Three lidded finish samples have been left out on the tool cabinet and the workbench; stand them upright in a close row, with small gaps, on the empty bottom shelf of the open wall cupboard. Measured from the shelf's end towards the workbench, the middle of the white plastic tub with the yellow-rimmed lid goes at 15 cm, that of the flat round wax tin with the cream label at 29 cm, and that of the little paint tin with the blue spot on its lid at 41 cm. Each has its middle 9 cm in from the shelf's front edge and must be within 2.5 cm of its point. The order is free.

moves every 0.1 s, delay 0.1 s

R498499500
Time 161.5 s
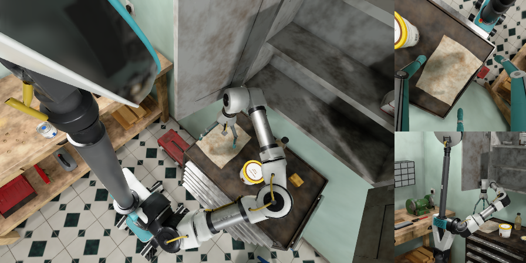C563 R547705351500600500425500566175t500404700i583548700m417548700e574647268

B497499501
B491498502
B482496504
B472494506
B463491508
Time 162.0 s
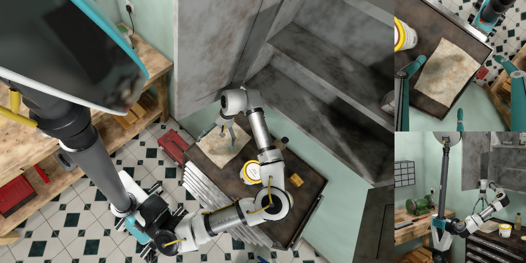C563 R542705347500600499424500565175t500404700i583548700m417548700e570647262

B455489511
B449488512
B443487513
B438486514
B434485516
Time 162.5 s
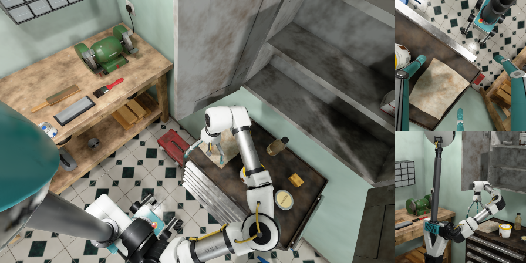C563 R526705324500600500421500562175t500404700i583548700m417548700e557647242

B433484516
B432483516
B432484516
B434484516
B437485514
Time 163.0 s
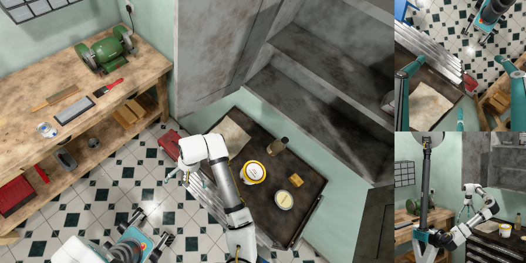C563 R505705295500600500418500557175t500404700i583548700m417548700e541647216

B442486513
B447488512
B454489511
B461491509
B469493507
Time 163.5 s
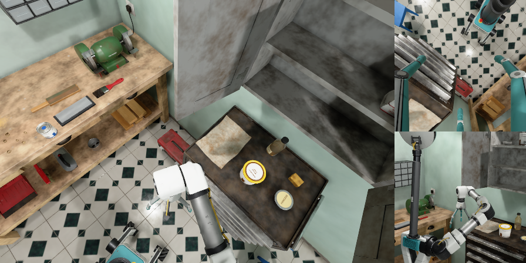C563 R491705273500600500415500553175t500404700i583548700m417548700e530647195

B478495505
B488497503
B497499504
B504500511
B510500525
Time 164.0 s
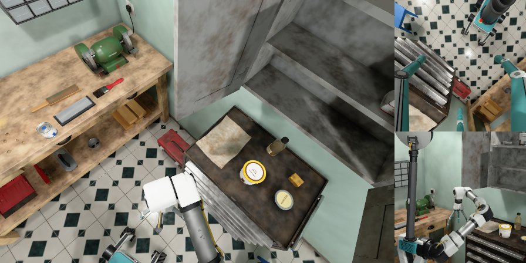C563 R487705269500600500414500551175t500404700i583548700m417548700e528647193

B515499539
B520498552
B524498562
B526499569
B527499573
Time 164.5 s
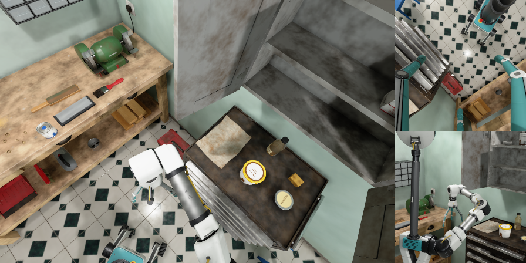C563 R471705293500600500406500533175t500404700i583548700m417548700e527647226

B527499574
B527499571
B524499564
B521499555
B516499543
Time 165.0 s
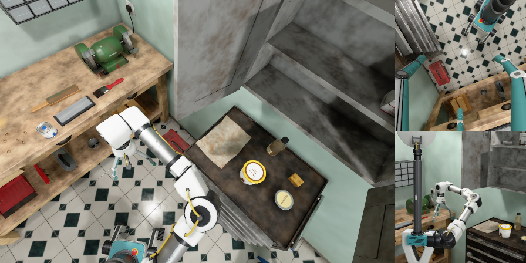C563 R444705317500600499400500509175t500404700i583548700m417548700e515647265

B511499529
B505500515
hold
hold
hold
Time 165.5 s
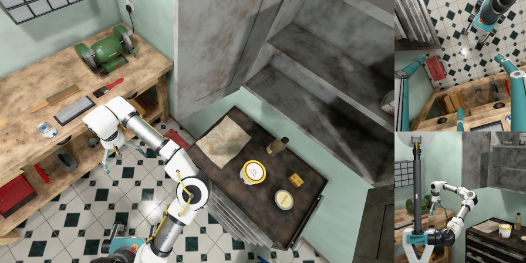C563 R438705321500600500400500503175t500404700i583548700m417548700e512647273

hold
hold
hold
R493500501501495499500t500504500i497498500m503498500
R486502505503489498500t500509500i492495500m508495500
R478505509505482497500t500512500i490494500m510494500
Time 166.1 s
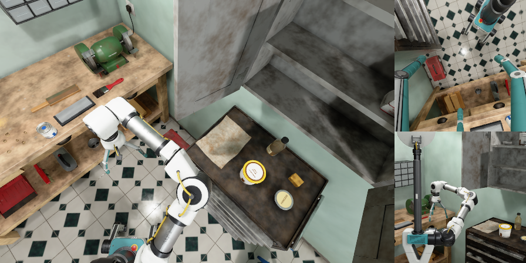C563 R437705321500600500400500501174t500407700i581546700m419546700e510647274

R472507511506477495500t500511500i490495500m510495500
R468508513507473495500t500511500i490495500m510495500
R464509515507470494500t500511500i491495500m509495500
R463509516508469494500t500511500i491494500m509494500
R463509515508469494500t500511500i491494500m509494500
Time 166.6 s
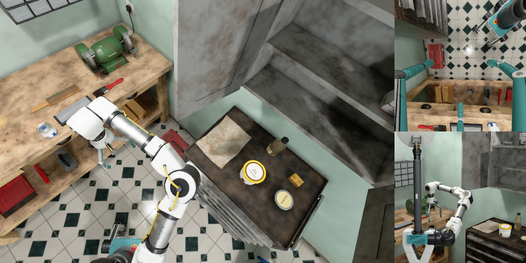C563 R425709328505599510407509465134t500427700i564537700m436537700e498647280

R463509515508468494500t500511500i490494500m510494500
R464509515508468495500t500503500i495498500m505498500
R464509516509468495500t500517499i478488499m522488499
R464510516509468495500t500503500i497499500m503499500
R464509516509468494500t500513499i486492499m514492499
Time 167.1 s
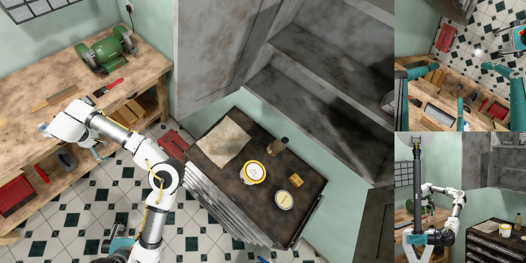C563 R410713336506597524434522428090t500446699i543525700m457525700e487649285

R464509516508468494500t500494500i509505500m491505500e479506508
R464510516508468494500e481506507
R465510516508469495500
R464511516510469495500
R463511515511469496500
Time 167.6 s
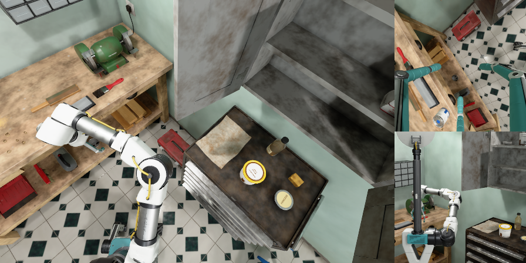C563 R395717345500593536476535410105t500441699i551530700m449530700e478651289

R461514514512469497500
R460516513513469499500
R459518513515470502500
R458519512516471505500
R457520511517472507500
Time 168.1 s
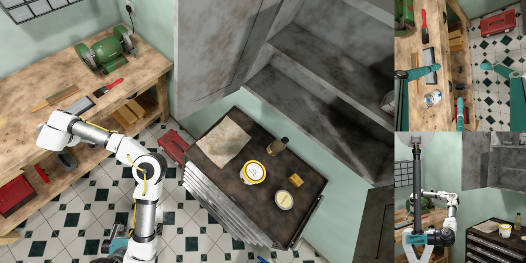C563 R377724352482585550517552417106t500441699i551530700m449530700e476658293

R456522511518473509500
R455524510519474511500
R455526509519475513500
R455527508519476515500e505539512
R456527507519477515500e502544512
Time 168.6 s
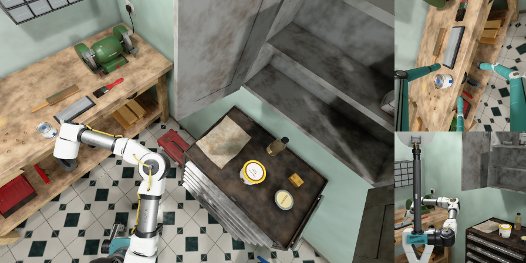C563 R356733358450566557536575445106t500441699i551530700m449530700e478672298

R459526506518479515500e499546511
R462524506516481514500
R467520506514484512500
R472516505512486510500
R478512503509489507500
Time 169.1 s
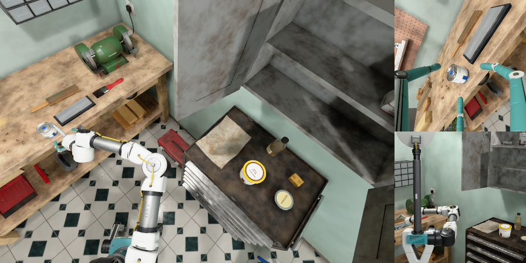C563 R338742361424540551531592475106t500441699i551530700m449530700e476691302

R484509502506492505500
R490505501504496503500
R495502500
hold
hold
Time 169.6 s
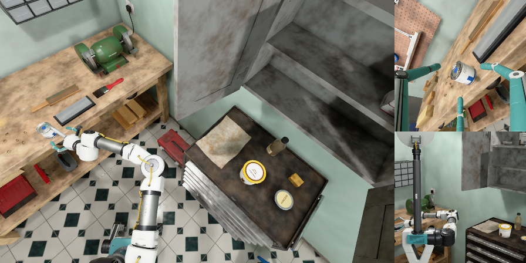C563 R333744362417531547527595485106t500441699i551530700m449530700e474696302

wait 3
R499499498
R498499497
hold
hold
R499499498
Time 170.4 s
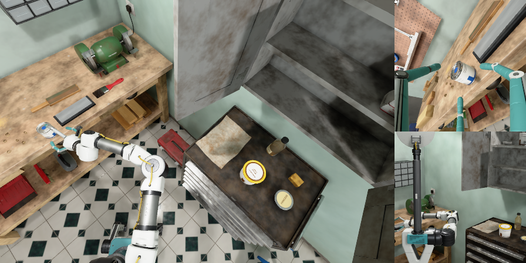C563 R332744362417531547527595485106t500441699i551530700m449530700e475697302

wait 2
R492503497500503500500
R484508496500507500500
R475513494500510500500e478550499
R472514496500513500500e471550496
R471512498500513501500e466542494
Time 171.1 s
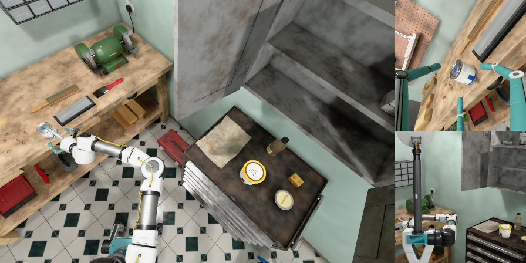C563 R327747361421531553526595483106t500441699i551530700m449530700e469710302

R472512501500512501500
R475510506
R478510510
R480508514
R480507514
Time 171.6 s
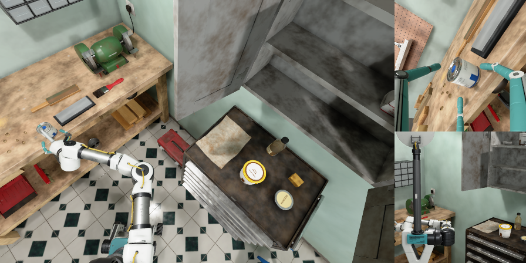C563 R317752364428531562523595479106t500441699i551530700m449530700e455719300

R482506513
R486505511
R491503506
R496501502500501500500
hold
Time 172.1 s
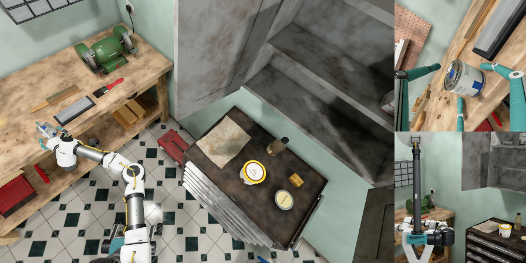C563 R311755369428531562523595479106t500441699i551530700m449530700e448719299

hold
hold
R499500500t500503500i498499500m502499500
R498500500501500499500t500509500i493496500m507496500
Rt500512500i490494500m510494500
Rt500512500i490494500m510494500
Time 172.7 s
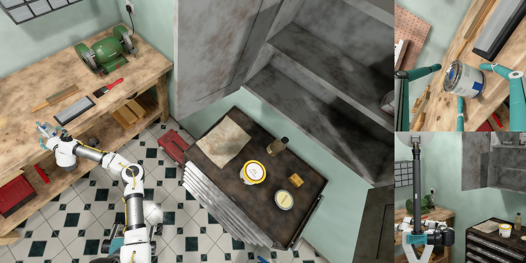C563 R311755370429531563523595480094t500448699i547527700m453527700e448719299

Rt500512500i501500500m510494500
Rt500512500i502501500m510494500
Rt500512500m499500500
Rt500501500i498499500m501499500
Rt500504499i490494499m509495498
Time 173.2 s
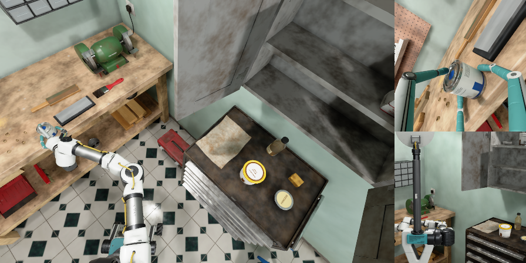C563 R311755370429531563523595480076t500464700i546527700m462522700e448719299

Rt500509497i483490498m516491497
Rt500514497i481490498m518490497
R499498500m517492497
R499489500t500512498e499489502
R500478500m516491497e501481504
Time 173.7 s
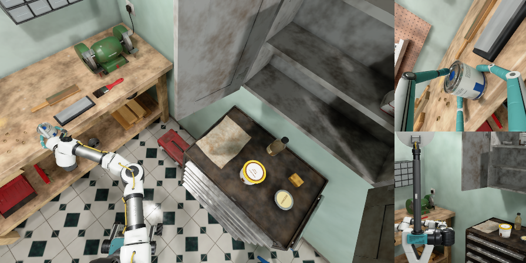C563 R311754370429531563524595480071t500466698i543525699m464521699e448718299

R504464499500501500500t500510498i482489498m517490497e505475506
R513457497500502500500e514475506
R530460497500505500500e528483507
R547469498500508500500e539491507
R559478498500511500500e548498505
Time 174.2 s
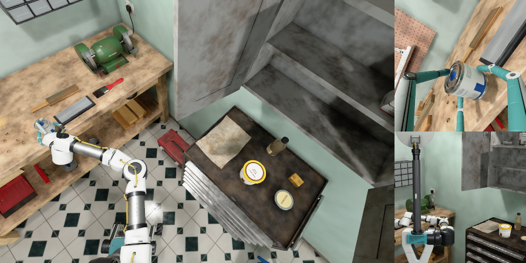C563 R319740370432531566523595478071t500467698i543526700m464521699e456710301

R564481499500512500500e550499503
R565482498500512500500e549499501
R566483498500512500500e548498499
R566483498500512500500e547496497
R565483498500512500500e545495495
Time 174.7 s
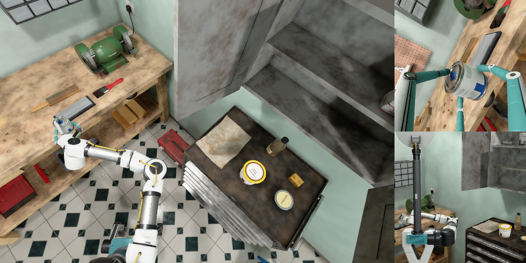C563 R348733370445531577518595475071t500467698i543526700m464521699e478709301

R564483498500512500500e542494494
R564484499500513500500e542493492
R564483499501513500500e541492491
R564483499501513500500e541492489
R564483499500512499500e541492487
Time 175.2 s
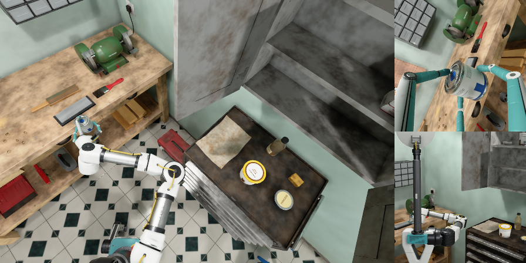C563 R378726370459530586513595473071t500467698i543526700m464521699e496706298

R564484499500512499500e540491486
R564483499500512499500e540491484
R564483498500512500500e540491482
R564483497500512500500e540491480
R564483495500512500500e540491478
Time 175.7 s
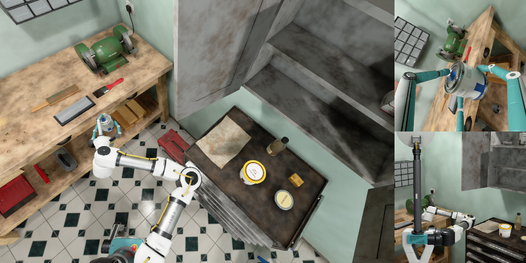C563 R407720370475531592508595471071t500467698i543526700m464521699e513702291

R564483493500511499500e540491476
R564482491500510500500e542491472
R564483489500510500500e541492470
R564483487500510500500e540492467
R563482485500509499500e541493463
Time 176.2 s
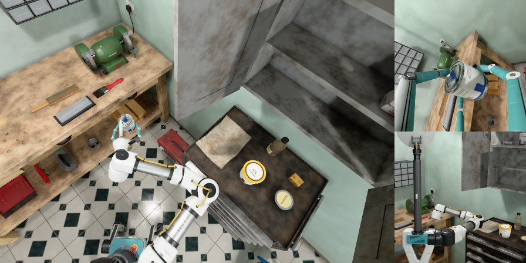C563 R436714367489530595503595470071t500467698i543526700m464521699e530698279

R562482483500508499500t500508499i482488497m517489496e541493459
R562483481500507500500e541493454
R562483480500507500500
R562482478500507500500
R561482476500506500500
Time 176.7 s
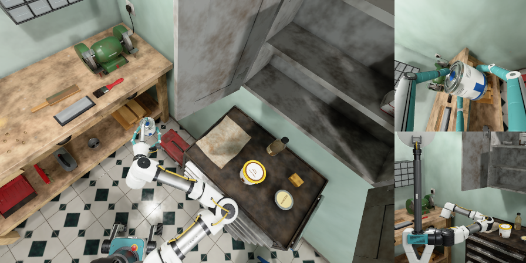C563 R464707359500530595500595470071t500466699i543525699m464520699e547695260

R560482473500505500500
R560483472500504500500
R559483470500504499500
R558483469500504499500
R557482468
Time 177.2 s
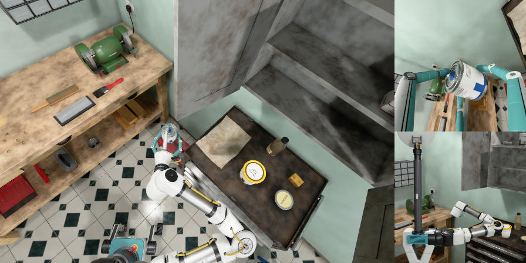C563 R491700347506530595498595470071t500466699i543525699m464520699e560695232

R557482468500503500500
R558482468500503500500
R558483468500504500500
R558483468e499508426
R558483468500503500500e495510428
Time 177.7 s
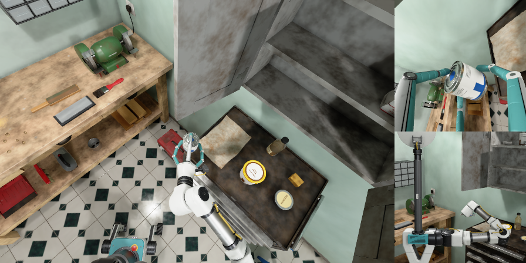C563 R516694334510531595497595469071t500466699i543525699m464520699e563696200

R558482468500503500500
R558483468500503500500
R558482468500504500500
R558481468500504500500
R557479469500504500500e487509460
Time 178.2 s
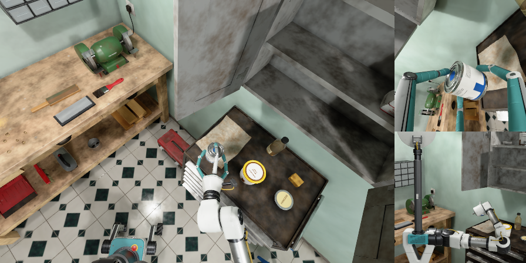C563 R542687320514531594495595469071t500466699i543525699m464520699e558700175

R556477470500505500500
R555474471501506500500
R554471471501507499500
R553468472500509499500
R552465473500510499500e499500498
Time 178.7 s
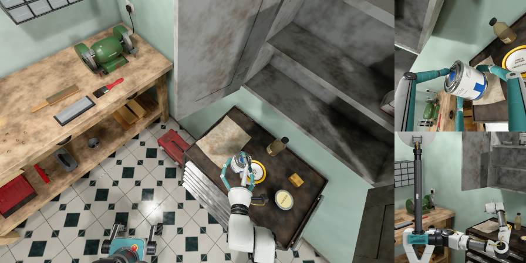C563 R567677307523531592493595470071t500466699i543525699m464520699e554701165

R550462475500511500500
R548459476500512500500
R546456477500513500500
R544454479500514500500
R543452481501515500500
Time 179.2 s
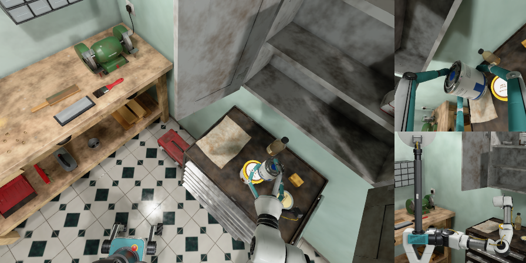C563 R590660297538531587488595471071t500466699i543525699m464520699e556698169

R542450482501516500500e510487531
R541448482501516499500e511487538
R539448483500516499500e512489548
R537451484500515499500
R533455485500514499500
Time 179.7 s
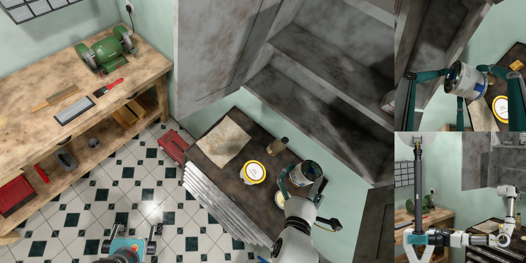C563 R609639289556531577482595475071t500466699i543525699m464520699e561692187

R529462487501513499500
R524469490501511500500
R518476492500509500500
R512480494500507500500
R505485495
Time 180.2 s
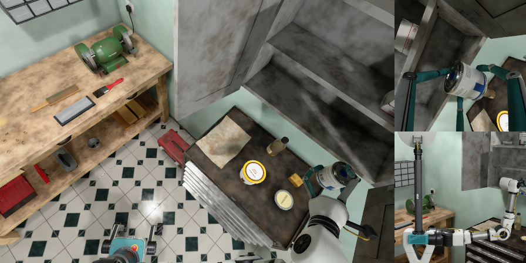C563 R621628285566531568478595478071t500466699i543525699m464520699e563692216

hold
hold
R498496499
hold
hold
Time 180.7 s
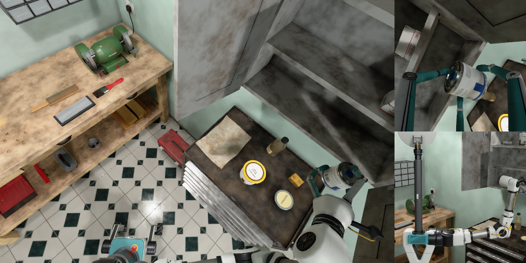C563 R621626284568531567478595479071t500466699i543525699m464520699e562691219

R503497506
R510498515
R517498526500499500500
R522499533
R526499537
R528499539500499499500
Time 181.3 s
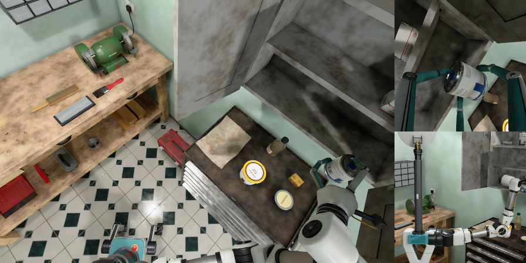C563 R628627293567531567478595478071t500466699i543525699m464520699e561689226

R528499540e493487522
R528499541e493484516
R527499540500499500500e492479513
R527498539e491474511
R525498536e490472510
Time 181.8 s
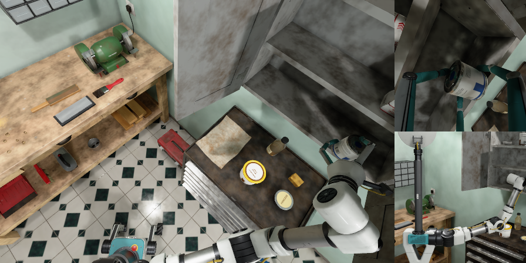C563 R641628311566532568478595477071t500466699i543525699m464520699e557681234

R522498532e489473509
R518499526501500499500e490476508
R514499520e491477505
R509502513e495485502
R505505506
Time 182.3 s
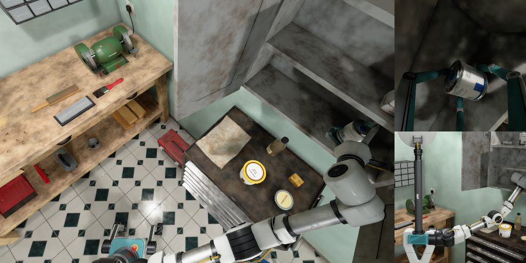C563 R651628325566531569478595477071t500466699i543525699m464520699e554671237

R501508502
R498509499
R497505498
R497502498t500507499i487492498m513493498
R497499498500499500500t500502500i496497500m504498500
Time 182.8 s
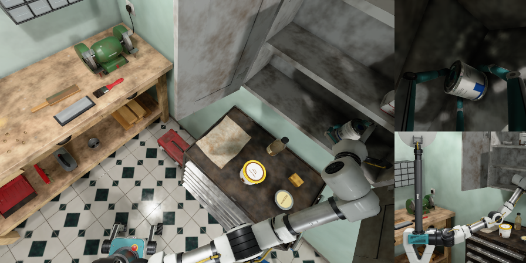C563 R652632326566531569479595478071t500466699i543525699m464520699e555674236

Rt500499500i501500500m499500500
Rt500498500i501500500m499500500
Rt500498500i501501500m499500500
Rt500497500i501501500m499501500
Rt500493500i504503500m496503500
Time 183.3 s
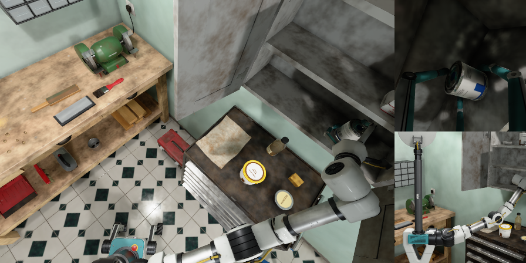C563 R652632326565531569479595478076t500463699i546526699m462522700e555674236

Rt500484500i509505500m491505500
Rt500483501i510506500m490506500
Ri505503500
Rt500496500i500501500
Ri497499500
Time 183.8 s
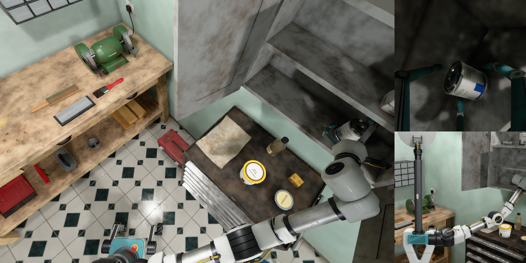C563 R652632326565531569479595477104t500444700i554532700m451528700e555674236

Ri496498500
Ri496497500
Ri496497500
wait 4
R497498498
R497497498
hold
hold
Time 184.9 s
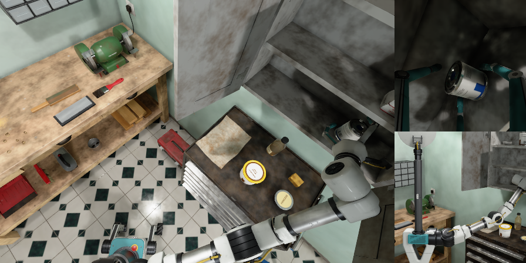C563 R652632326565531569479595477100t500444699i549528700m451528700e555674236

hold
R491498490
R483497482
R476497473
R472497469
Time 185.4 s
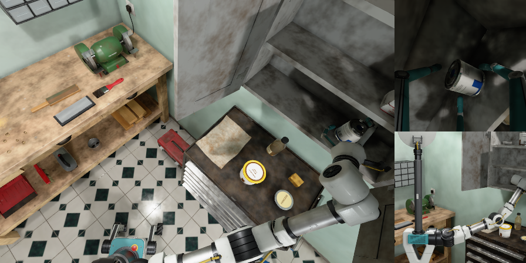C563 R648631322566531569479595478100t500444699i549528700m451528700e557678233

R470498468
R468498467
R465498463
R460498458
R457502454
